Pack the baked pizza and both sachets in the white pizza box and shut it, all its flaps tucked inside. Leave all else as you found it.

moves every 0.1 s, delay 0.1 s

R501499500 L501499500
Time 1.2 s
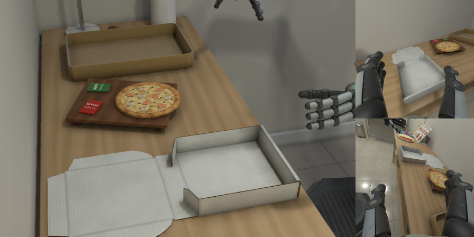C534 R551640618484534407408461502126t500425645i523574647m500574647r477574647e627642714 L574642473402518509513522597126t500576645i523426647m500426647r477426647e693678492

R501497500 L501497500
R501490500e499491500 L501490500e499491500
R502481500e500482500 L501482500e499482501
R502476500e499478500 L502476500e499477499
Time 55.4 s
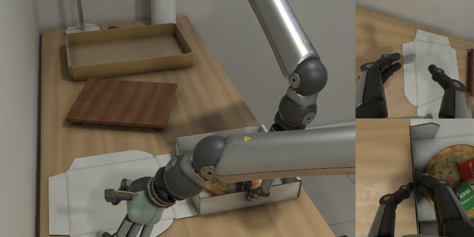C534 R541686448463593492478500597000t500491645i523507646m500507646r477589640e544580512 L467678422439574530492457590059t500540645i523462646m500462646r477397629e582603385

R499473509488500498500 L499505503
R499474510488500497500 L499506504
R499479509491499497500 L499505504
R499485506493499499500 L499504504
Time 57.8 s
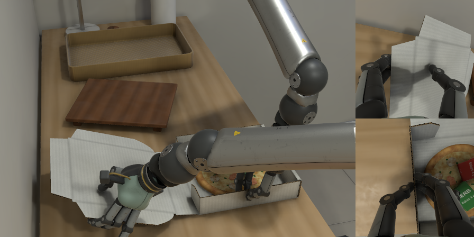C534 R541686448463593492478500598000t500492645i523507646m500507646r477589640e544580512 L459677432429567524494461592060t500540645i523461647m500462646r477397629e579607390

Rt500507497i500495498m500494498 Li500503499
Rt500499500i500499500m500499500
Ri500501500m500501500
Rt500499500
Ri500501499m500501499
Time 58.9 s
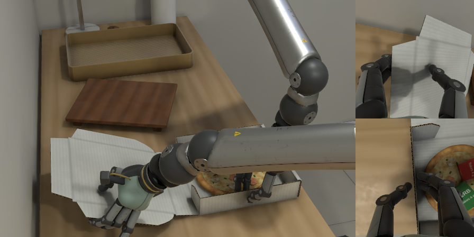C534 R541686448463593492477500597016t500483645i523516646m500517646r477594637e544580512 L459677432430567524494460592060t500540645i523463646m500462646r477397629e579607390

Rt500487500i500512500m500512500
Rt500487500i500512500m500512500r500504497 Li500501500
Rt500487500i500512500m500512500 Li500501499
Rt500491500i500508500m500508500r500504496
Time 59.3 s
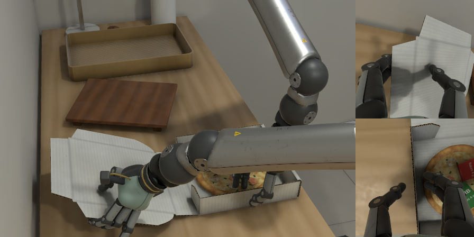C534 R541686448463593492477500597043t500469645i523530646m500530646r477598634e544580512 L459677432430567524494461592060t500540645i523462647m500462646r477397629e579607390

Rr500503497
hold
hold
Rr500501499
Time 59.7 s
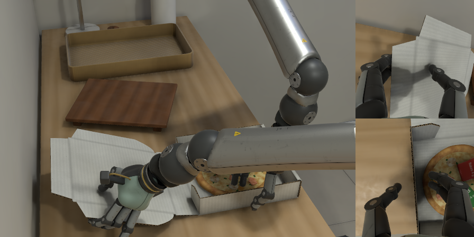C534 R541686448463593492478500597059t500461645i523538646m500538646r477602630e544580512 L459677432430567524494461592060t500540645i523462646m500462646r477397629e579607390

R501498501
R501492501
R501482501
R498473504
R494467508499500499500
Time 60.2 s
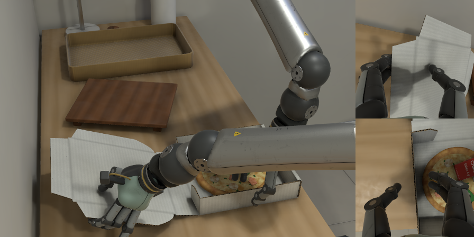C534 R541681448463592492477500597059t500461645i523538646m500538646r477602629e544578512 L459677432430567524495460592060t500540645i523462646m500462646r477397629e579607390

R486466518497499499500
R474468532495498499500
R465469543494498498500
R462470546494498498500e486480574
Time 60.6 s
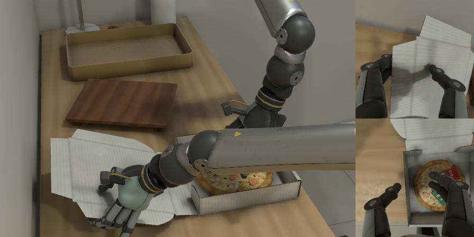C534 R533667458464592486476505597059t500461645i523538646m500538646r477602629e539568526 L459677432429567525495460592060t500540645i523462646m500462646r477397629e579607390

R459476543494498499500
R454483537494498501500
R449493529494499504500
R443501524495500506500
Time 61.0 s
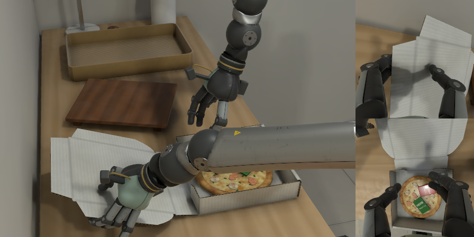C534 R513657475465590477473514595059t500461645i523538646m500538646r477602629e536563557 L459677432430567524494461592060t500540645i523462646m500462646r477397629e579607390

R440506522495500507500
R438507521495501508500
R439507521494501508500e501513519 Li500501501
R440506520494500507500e500514513
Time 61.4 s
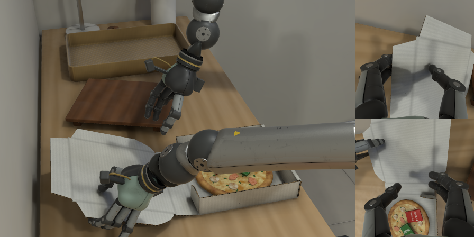C534 R486660484455584470472518594059t500461645i523538646m500538646r477602629e536569572 L459677432430567524494461592060t500540645i523462646m500462646r477397629e579607390

R440505520494501507500
R440507520494501508500 Li500502500
R444510518494500507500
R453517513494499505500
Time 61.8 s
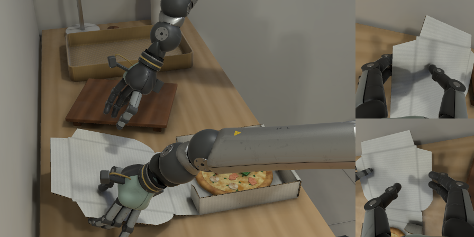C534 R459663493447577464470523593059t500461645i523538646m500538646r477602629e536575577 L459677432430567524494461592060t500540645i523461647m500462646r477397629e579607390

R466524505493499504500 Li500502499
R479530497492498502500
R491526488492498500500
R500518480493499500500
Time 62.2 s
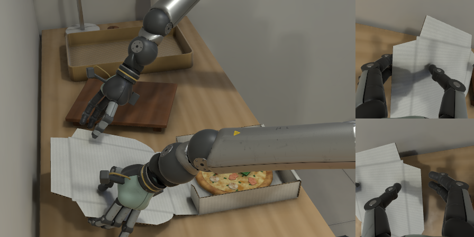C534 R445674495445571455467531589059t500461645i523538646m500538646r477602629e535586575 L459677432430567524494461592060t500540645i523462647m500462646r477397629e579607390

R505508476496499500500
R506503479
R505500485504502501500 L501500502495498499500
R503503491511505502500 L498502505486494495500
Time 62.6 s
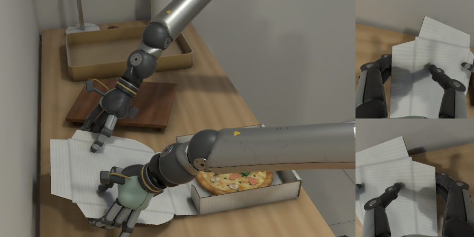C534 R446677486446569452466535588059t500461645i523539646m500538646r477602629e535592569 L459678432430567524494461592060t500540645i523461646m500462646r477397629e579607390

R502505492516506502500 L496503508481492493500
R501507492517507502500i500496500 L496504509481493494500m500501501
R501509491517505503500t500499500i500494500 L497507508482496495500t500499500i500502500m500501501
R502510491518501505500t500502500i500497500m500498500r500499501 L498509508482499496500t500496500i500504500m500504500r500503502
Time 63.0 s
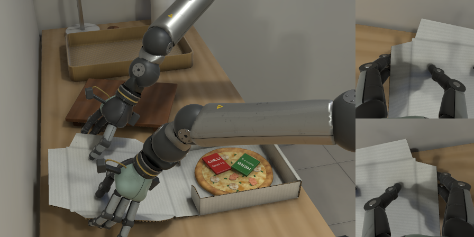C534 R445680484441575472474515595059t500462645i523544647m500539646r477602629e533590558 L457681433434576499482486597061t500539645i523458647m500460647r477397629e572603400

R504512492518495505500t500505500i500495500m500495500r500496504 L500511508482505496500t500495500i500506500m500505500r500506505
R506515493519489505500t500505500i500494499r500494505 L502514508481512496500t500497500i500506500r500506505
R506517495518484505500t500503500r500494505 L503516507482516497500t500499500i500505500m500501500r500506505e490498526
R507520496517481505500t500501500i500495499m500499500r500494505 L504519506483518497500t500502500i500505499m500499500r500506505e491497524
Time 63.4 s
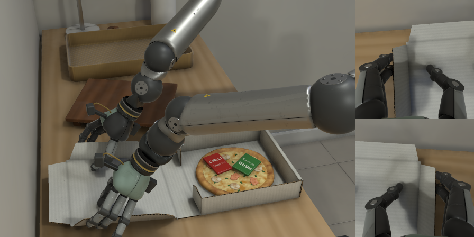C534 R446687482438577484464490593051t500466644i523545647m500535646r477598633e534591545 L457687435437577488493510599053t500534644i523456647m500464647r477402633e566603412

R505515496513485504500t500498500m500501500r500494505 L503514505487515497500i500505499m500498500r500506504e493497521
R504507497507492502500t500497500i500496499m500502500r500496503 L502506504493508498500t500503500r500502502
R504504498t500495501i500495500m500502500r500502499 Lt500504501m500498500r500499499
Ri500495500m500502500r500504496 Li500506500r500496497
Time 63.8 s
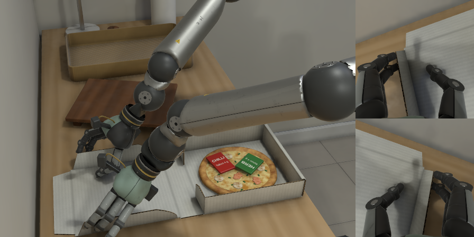C534 R446691482437576484450477584051t500468644i523547646m500536646r477592638e535593540 L457691436437577487508523597053t500534644i523454647m500463647r477407637e564600417

Rt500495501r500507494 Lt500505501r500496497
R505506499i500495500r500507495 L502503505501498500500i500505500m500499500r500495496
R507507499t500494501m500501500 L502499510507492501500
R509508500r500506495 L501497515510488502500r500497498
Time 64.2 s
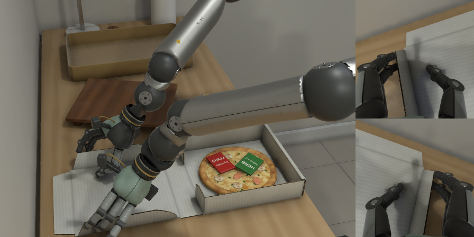C534 R446691481437576484450476584052t500468644i523549646m500537646r477596635e535593540 L457691437437577487505520598055t500535644i523452647m500462647r477403634e564601418

R511508501502498499500 L501496518510487502500t500504501i500511500m500501500r500495496
R512508501r500501499 L500496521509489502500t500502500i500514499m500503500
L498499520508491502500i500516499m500506500
R507508499r500500499 L496502519507493502500i500516499m500509500
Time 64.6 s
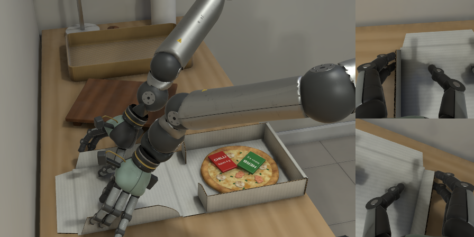C534 R448691482437576484450476583052t500469643i523550646m500538646r477600632e534592542 L457689442437577487486506599066t500539645i523455647m500455647r477398629e564602420

Rr500501499 L496505517507493502500i500514499m500511499
L497507515507494502500i500512499m500513499
L498509512507498502500m500515499
L500510510506500501500i500504499m500518499
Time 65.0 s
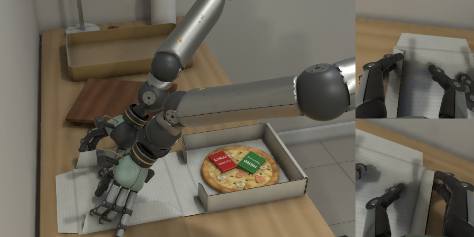C534 R448691482437576484450476583052t500469643i523550646m500538646r477601631e534592542 L455690447436576487476496597070t500539645i523468646m500451646r477397629e564605425

L501511507505501500500i500495500m500522499
L503508502503501500500i500492501m500524499
L505502495501501499500m500525499
L506499489498503498500i500495501m500525498
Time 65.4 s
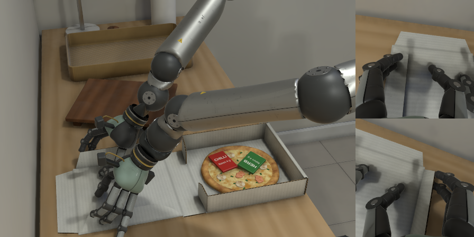C534 R448691482437576484450476583052t500469643i523550646m500538646r477601631e534593542 L455691447436576488476495597065t500539645i523465646m500457646r477397629e564607425

L508497483494507497500
L510498483490513497500
L512501483485519496500m500505500
L511504488485519496500m500499501
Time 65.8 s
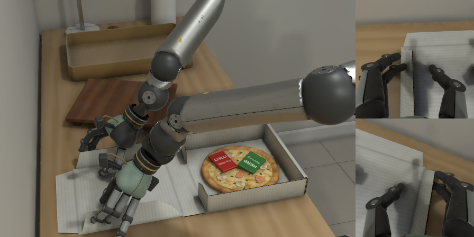C534 R448691482437576483450477583052t500469643i523550646m500538646r477601631e534592542 L458690440437576487490508599046t500539645i523462647m500476645r477397629e564603418

L507505495488514497500m500496501
R505505497499502498500 L505507498492508497500m500494501
R505500492493507496500 Lm500493501
R504497486490511496500 Lt500502501m500493501
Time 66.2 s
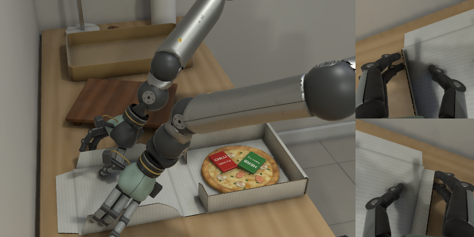C534 R448691482438576483453480586053t500468644i523550646m500538646r477601631e534593542 L459690438437576487508523597049t500538644i523462647m500471646r477397629e564599416

R503496481490512497500t500498501i500491500m500498500 Lm500493501
R504497479491510497500t500503500i500488500m500494500r500497502 L504508497t500504501
R504500479492509498500t500508499i500485500m500489499r500494505 Lt500506502m500496500
R504503480493508498500t500513497i500482499m500483498r500494505 Lt500507502i500502500
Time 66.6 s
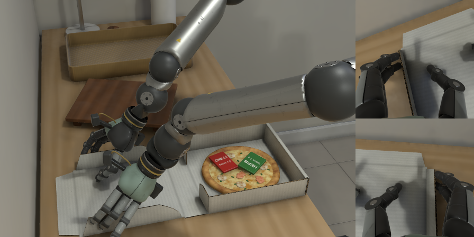C534 R448689476438577483468495594062t500464645i523548646m500544647r477599632e535595540 L460690438437577488508523597054t500535644i523460647m500463647r477397629e565599415

R505506481493507498500r500494505 Lt500508502
R505509485493505498500t500491501i500496500m500494500r500506495 Lt500509502i500503500
R505510487493502498500m500494501 Lt500510501
R505511491494500498500i500504501m500492501 Lt500510501i500503499
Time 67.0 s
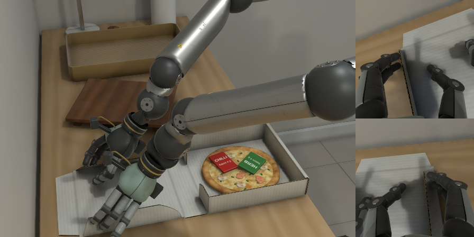C534 R448690471437576482477504597057t500470644i523535646m500545646r477597634e536599535 L460690438437577487508523597057t500536645i523461647m500462647r477397629e565599416

R504513494496499497500t500494501m500487501 Lt500510501
R502510500498499497500m500484500 Lt500510501
R501505508500499498500m500483500 Lt500510501
R500501515503497500500m500484500 Lt500511501
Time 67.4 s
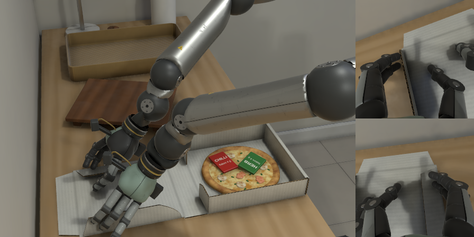C534 R449691471438576481477505597065t500461645i523537647m500543646r477602630e537600535 L460690437437577487508523597058t500537645i523462646m500462647r477397629e565599416

R500499519506494500500m500487500
R500498520507492500500 L502506500501496500500t500512501
R498497519506492501500m500495500 L500502500507490501500
R499498515505493501500m500499500 L498499499510488502500i500501501
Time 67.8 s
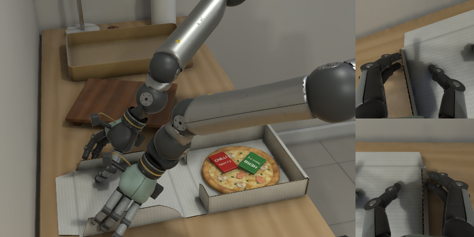C534 R448690478438577483468496595052t500461645i523537647m500530646r477602630e535596540 L460690437437577488504519598060t500540645i523463646m500462647r477397629e565599415

R500498510504494501500m500504500 L499497498507491502500t500508500
R502497505503496501500m500508500 L502496497503495501500t500497500i500500501
R503498503m500508500 Lt500493499
L502498499t500492499i500499500
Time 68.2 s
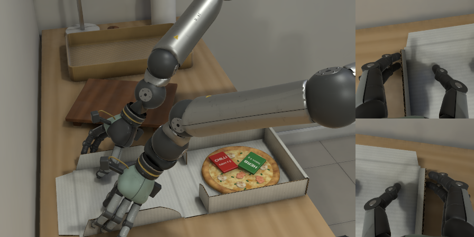C534 R447690482438577482461490592055t500461645i523537647m500534646r477602630e534593544 L459690437437577488493510599068t500547646i523463647m500462647r477397629e565601413

Lt500494499
R501499500
hold
hold
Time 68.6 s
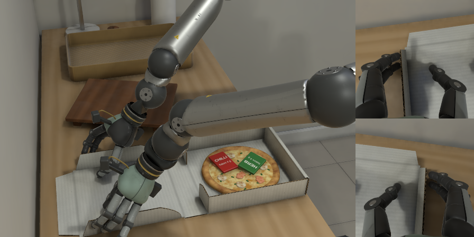C534 R448690482438577483462490592059t500461645i523537647m500537646r477602630e534593544 L459690436437577488493510599061t500541645i523462647m500462647r477397629e565601414

R503498499 L502499499
hold
hold
hold
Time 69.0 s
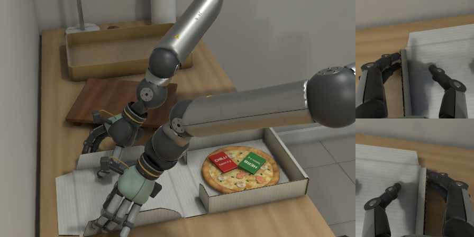C534 R448690482438577483462490592059t500461645i523537647m500537646r477602630e534593544 L459690436437577488493510599061t500540645i523462647m500462647r477397629e565600413

R503499500498502499500 L505501502497503499500
R505499499496504499500 L508503503494506499500
R506499499 L510506503491509498500
R507499499 L510508503490510498500
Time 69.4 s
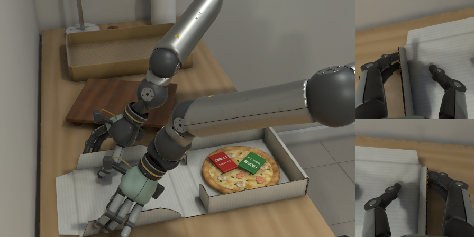C534 R449690482438577482465493593059t500461645i523537647m500537646r477602630e534593545 L461691437437577487499516599060t500540645i523460647m500462647r477397629e565600413

L509509502493507498500
R502500499500499500500 L507510500i500503499
R504501494504495501500 Lt500504501
R506501488507492502500 Li500504499
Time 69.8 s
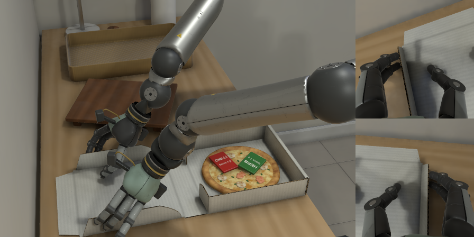C534 R450690481438577482464493593059t500461645i523538647m500537646r477602630e534593546 L462690438436576487506522597057t500536644i523460647m500462647r477397629e565599413

R505499484502498500500 Lt500506502
R503498483495506498500 Li500504500
R502499484492509498500i500497500 Lt500507502
R502501484492509498500 Li500504500
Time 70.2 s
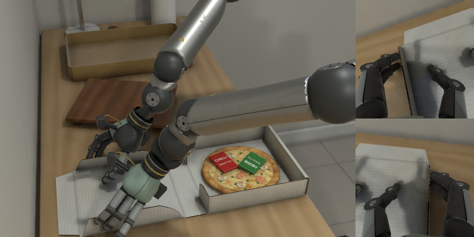C534 R452690475439577482465493593063t500461645i523540647m500542647r477602630e535594541 L462690438436576487506522597057t500537645i523461646m500462647r477397629e565599413

R502504484491508498500i500497500m500495500 Lt500508501
R502507485490507498500m500492500
R503509488491504498500i500499500m500488500 Lt500509501
R504511491492501498500i500501500m500484500 Lt500509501
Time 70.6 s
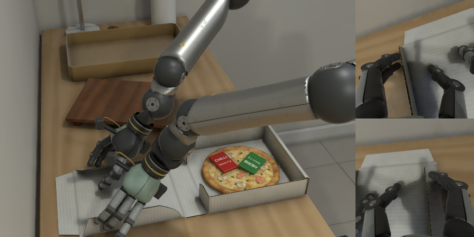C534 R452690470438576480476506597071t500461645i523537647m500549646r477602630e536598538 L462690437436576487506522597058t500537645i523462647m500462647r477397629e565599413

R504512494494499498500i500501500m500480500 Lt500509501
R503510496m500478500 Lt500510501
R501506503501499498500m500475500
R499502510505498499500m500474499 L505511500
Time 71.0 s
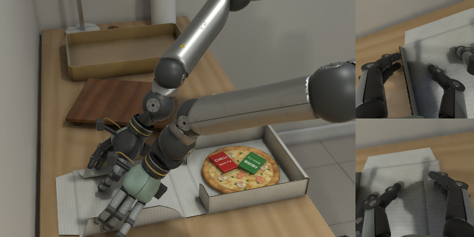C534 R452691470438575478477509597070t500461645i523538647m500548646r477602629e536599539 L462690437436576486506522597058t500538645i523463647m500462647r477397629e565599413

R499498515507495500500m500477498 Lt500511501
R499496520508492501500m500484498 L505510500498500498500i500502500
R499497520506492501500m500491499 L504505499503494499500i500501500
R499499519505493501500m500497500 L502501499509489500500
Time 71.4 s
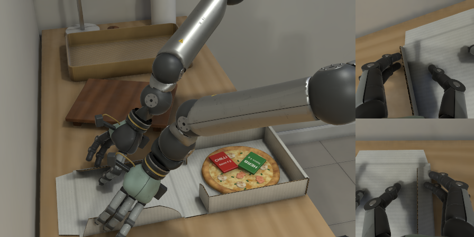C534 R451690476438576482468497595047t500461645i523538647m500525645r477602629e535595541 L462690437436576487505521598060t500539645i523464646m500462647r477397629e565599413

R500499513505494501500m500502501 L500498499508490501500i500499500
R501499509504495501500m500505501 L500496497504493501500t500506500i500498500
R502498504502497501500m500508501 Lt500496499
Rm500510501 L502498499t500493499
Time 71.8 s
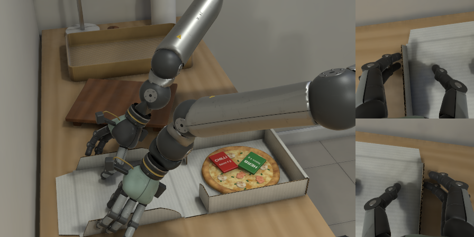C534 R450690481439577482461490592049t500460645i523538647m500527646r477602629e534592545 L462690436438577487492510599068t500548646i523463646m500462647r477397629e566600411

Rm500509501 L502499500500500500500t500492499
R501499501m500507500
hold
L501499500
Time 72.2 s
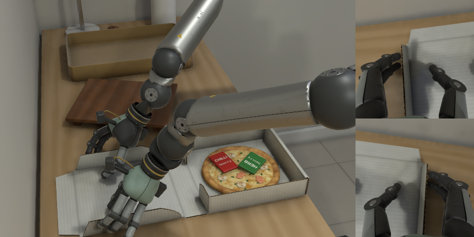C534 R451690481438577482461490591058t500460645i523538647m500537647r477602629e534592546 L462690436438577487492510599061t500541645i523462646m500462647r477397629e566600411

R501496500m500499500 L501499498501500500500t500498500i500502500m500502500
R500487500497503499500t500504500i500497500m500496500r500499501 L502498489503499501500t500495500i500505500m500505500
R500476500494506498500t500501500i500499500m500499500r500501500 L503498482506498502500
R503466499492509497500t500504500i500497500m500498500r500499501 L501497486507498502500t500495500i500505500m500505500
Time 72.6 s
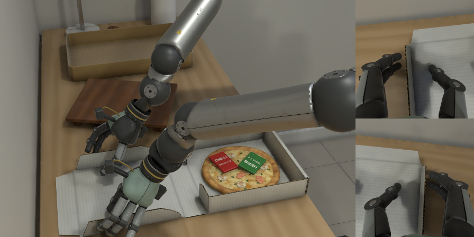C534 R450686482439577481464493593057t500462645i523537647m500536647r477602630e534591547 L462690433437577488491507599056t500538645i523465647m500464647r477397629e567600409

R510461497491509496500t500500499i500500499m500501500r500500499 L499497494507498502500t500495500i500505500m500505500
R525468497492506494500i500500499 L498497497507498502500t500495500i500505500m500505500
R541478497495503493500t500499500i500501500r500503497 L498498497508498501500t500495500i500505500m500505500
R554486496498500492500r500502498 L497498498508498501500t500495500i500505500m500506500
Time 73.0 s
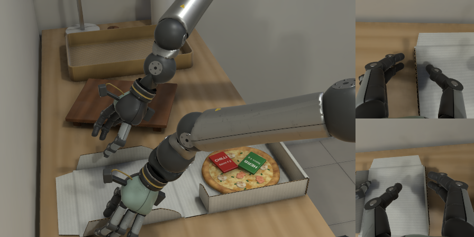C534 R458672480442579478474507596056t500463645i523536646m500536647r477599632e533582554 L461689430436576495488496599046t500533645i523470647m500470647r477397629e569600404

R561490494499498492500 L498498498506498502500t500495500i500505500m500506500
R563493494500497492500e501489508 L500498499503499502500t500495500i500505500m500506500
R563494494500497491500e501490504 L501499500t500495500i500505500m500506500
R565494494500497490500r500503498e501491502 Lt500495500i500505500m500506500
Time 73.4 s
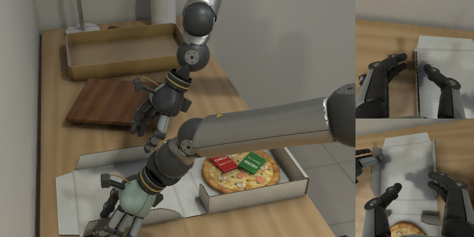C534 R484668477452584476472512595057t500462645i523537647m500536647r477598633e534576561 L459688429434575499486488598034t500528645i523476647m500476647r477397629e571602402

R564494495500497491500e501493501 L501500501t500495500i500505500m500506500
R563495494500497491500r500504496e500496496 Lt500495500i500505500m500506500
R560496490500497492500r500503497e500496491 L501500500t500495500i500505500m500506500
R556500483500498494500 Lt500495500i500505500m500506500
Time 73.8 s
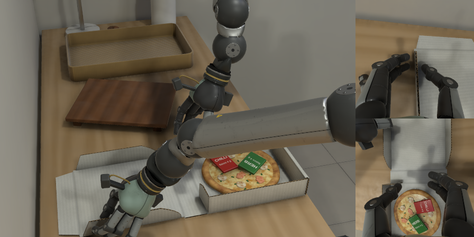C534 R511666474464589473470516594057t500462645i523537647m500536647r477601631e534572563 L459689429434575499486488598022t500522645i523482647m500483647r477397629e570602402

R550504477500499496500 L501500500t500495500i500505500m500506500
R544508471 Lt500495500i500505500m500506500
R541510469 Lt500495500i500505500m500506500
R539510468 Lt500495500i500505500m500506499
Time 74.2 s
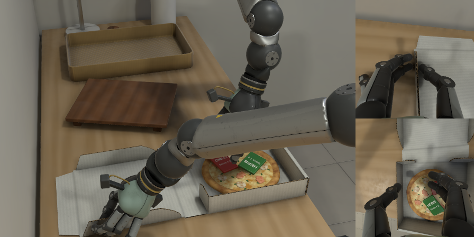C534 R531668464469591472469518594057t500462645i523537647m500536647r477602629e534573551 L459689429434575499486488598010t500517645i523487647m500490647r477397629e570602402

R536509470 Lt500495500i500505500m500506499
R530507476 Lt500495500i500505500
R522505484 Lt500495500i500505500m500502500
R511502493 Lt500498499i500502499m500502499
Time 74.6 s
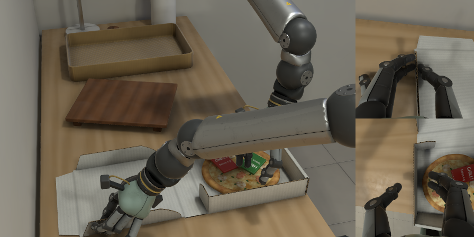C534 R545672451469591473470518594057t500462645i523537647m500536647r477602629e536576532 L459689429434575499486488598001t500513645i523492647m500494647r477397629e570602402

R504500499 Lt500494497i500504498m500505498r500503502
Lt500491495i500506496m500508496r500506505
Lr500506505
Lt500491496i500507497m500508497r500506505
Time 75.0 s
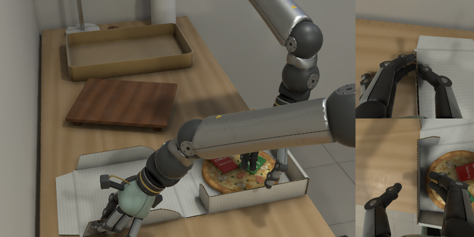C534 R547673450469591473470518594057t500462645i523537647m500536647r477602629e537577529 L459689429434575499486488598000t500512645i523493646m500495646r477401632e570602402

Lr500506505
R500500501 Lr500507505
R500500502 L502498502r500507505
hold
